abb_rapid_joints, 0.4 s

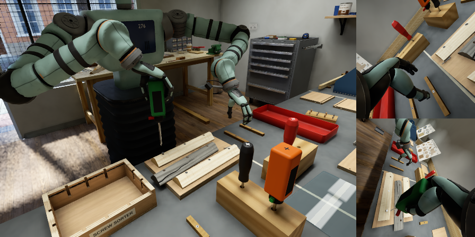R joints 47 50 -32 121 99 -92 38, 418 -108 1048, -4 3 -100, 56 83 0, 37, tips 12 16 104, 17 64 105, 3 67 105. L joints 59 62 -78 115 51 -75 106, 469 206 897, 0 0 -100, -100 -3 0, 58, tips 13 -4 105, 18 -75 106, 3 -75 106. Torso joints 310. Base. Camera 933 -387 1251, -75 51 -43, 58 81 -5
T_ROB_R: MoveAbsJ [47.3,50.1,-32.2,121.5,98.6,-92.3,37.8], vmax, fine, tool0;
T_ROB_R: g_MoveTo 37.1;
T_ROB_R: Set_thumb [11.6,15.7,103.9];
T_ROB_R: Set_index [17.0,64.0,105.3];
T_ROB_R: Set_middle [3.4,66.6,104.9];
T_ROB_L: MoveAbsJ [59.0,62.3,-78.3,115.4,51.2,-75.1,106.0], vmax, fine, tool0;
T_ROB_L: g_MoveTo 58.5;
T_ROB_L: Set_thumb [12.9,-3.5,104.7];
T_ROB_L: Set_index [17.8,-74.5,105.6];
T_ROB_L: Set_middle [3.3,-74.6,105.6];
Set_torso [310.1];
Set_base [0.0,0.0,0.0];

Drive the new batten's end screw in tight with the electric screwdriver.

T_ROB_R: MoveAbsJ [47.4,49.8,-32.3,121.2,99.0,-92.3,36.8], vmax, fine, tool0;
T_ROB_R: g_MoveTo 22.1;
T_ROB_R: Set_thumb [12.5,39.6,97.0];
T_ROB_R: Set_index [16.6,46.5,101.7];
T_ROB_R: Set_middle [3.1,58.4,102.9];
T_ROB_L: g_MoveTo 58.9;
T_ROB_L: Set_thumb [12.6,-3.2,104.7];
T_ROB_L: Set_index [17.4,-74.5,105.6];
T_ROB_L: Set_middle [3.3,-74.8,105.6];
Set_base [0.0,0.2,0.0];
